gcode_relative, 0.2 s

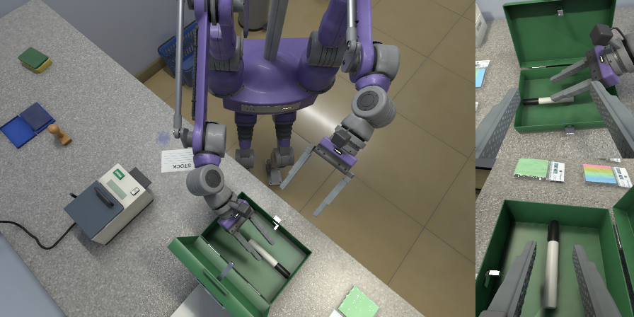R 596 -95 75, 59 57 -57, 69 -72 0, 41. L 514 -17 235, 59 -60 -55, -71 -70 0, 80. Camera 704 -167 873, -41 2 -91, 5 100 0

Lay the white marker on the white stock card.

T1 G91 G1 X0.9 Y1.2 Z-3.6
